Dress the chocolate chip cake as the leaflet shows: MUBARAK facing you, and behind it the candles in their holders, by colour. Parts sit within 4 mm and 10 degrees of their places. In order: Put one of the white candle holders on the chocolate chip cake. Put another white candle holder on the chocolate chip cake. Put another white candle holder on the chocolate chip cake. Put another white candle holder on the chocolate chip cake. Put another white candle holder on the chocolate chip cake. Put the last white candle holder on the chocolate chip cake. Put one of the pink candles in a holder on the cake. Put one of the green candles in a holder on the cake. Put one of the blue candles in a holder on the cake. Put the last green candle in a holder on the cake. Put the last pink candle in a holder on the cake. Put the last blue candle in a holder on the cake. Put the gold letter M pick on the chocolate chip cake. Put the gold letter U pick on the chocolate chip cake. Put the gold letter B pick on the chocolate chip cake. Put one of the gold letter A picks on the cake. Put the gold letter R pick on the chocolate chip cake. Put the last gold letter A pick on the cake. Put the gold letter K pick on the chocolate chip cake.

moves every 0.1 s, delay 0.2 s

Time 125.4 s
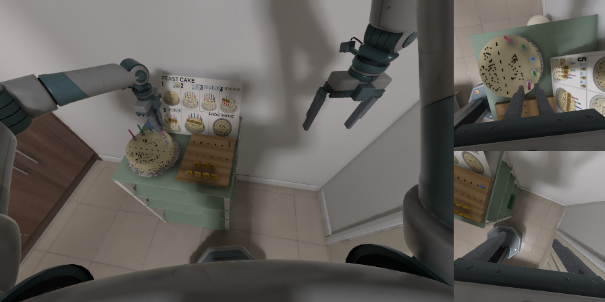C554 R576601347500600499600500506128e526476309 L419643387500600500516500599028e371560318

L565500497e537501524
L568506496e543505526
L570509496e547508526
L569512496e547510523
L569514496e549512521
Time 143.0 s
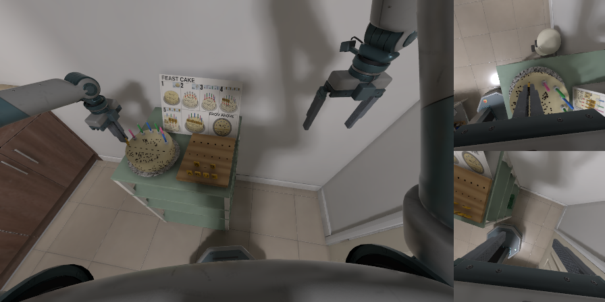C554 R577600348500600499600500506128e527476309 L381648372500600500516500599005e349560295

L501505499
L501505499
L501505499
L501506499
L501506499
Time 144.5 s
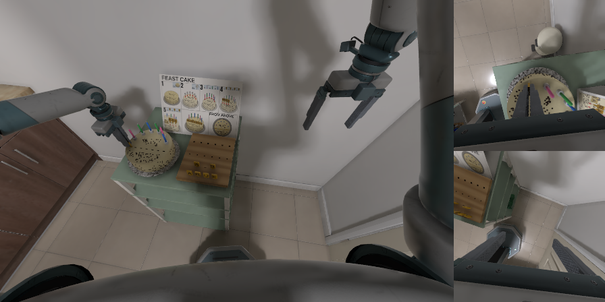C554 R577600348500600500600500506128e527476309 L381656372500600500516500599005e350564295

hold
L501500499
hold
L501493498
L501484498
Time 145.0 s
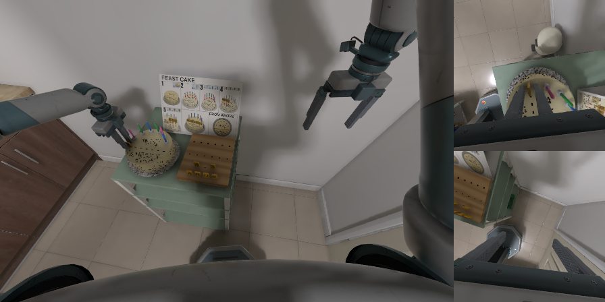C554 R577600348500600499600500506128e527476309 L381656371500600500516500599026e350565295

L506476497e500488502
L514473495
L528476490
L543483484
L556489479
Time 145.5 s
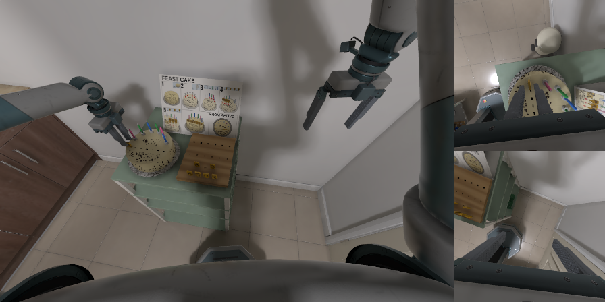C554 R577601348500600499600500506128e527476309 L383650371500600500516500599026e349562295

L563494477
L566498476e515502519
L567501475e518503522
L566503475e521502525
L567504475
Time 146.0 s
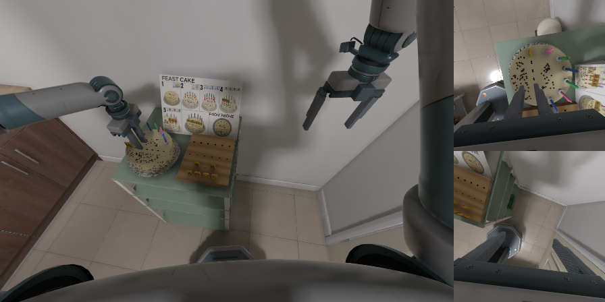C554 R577601348500600499600500506128e527476309 L406647363500600501516500599026e352561298

L566505476
L566506476
L566508476
L566509476e537512531
L566511475e540513531
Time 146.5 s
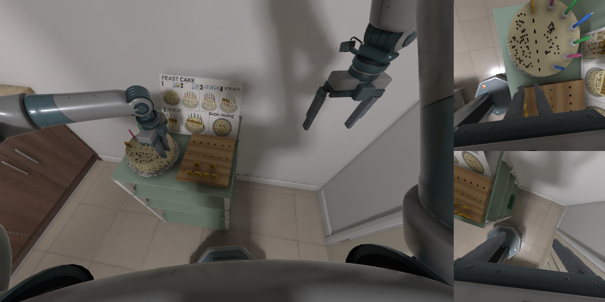C554 R576601348500600499600500506128e526476309 L434649353500600500516500599026e361563309

L565512475e545514531
L563515477
L560517478
L550519481
L536518486
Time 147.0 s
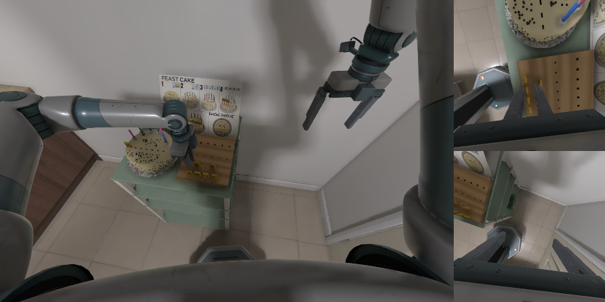C554 R576601348500600499600500506128e526476309 L460654344500600500516500599026e378569322

L522514491
L510508495
hold
hold
hold
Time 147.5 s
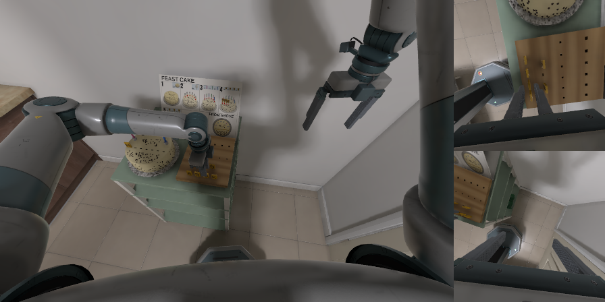C554 R576601347500600499600500506128e526476309 L473661339500600500516500599026e391576328

hold
hold
L500500499
L499500499
hold
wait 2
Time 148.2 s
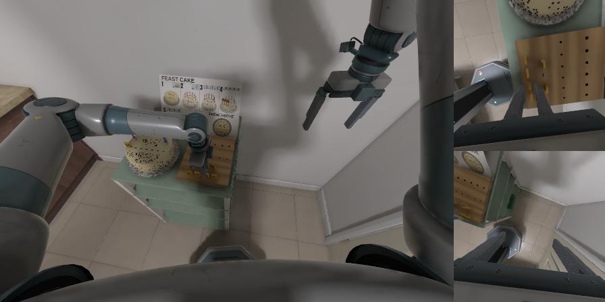C554 R576601348500600499600500506128e526476309 L472661339500600500516500599026e391576327

hold
L501508499
L501518499
L501524499e503514498
L500522499e503512498
L500514499e502507499
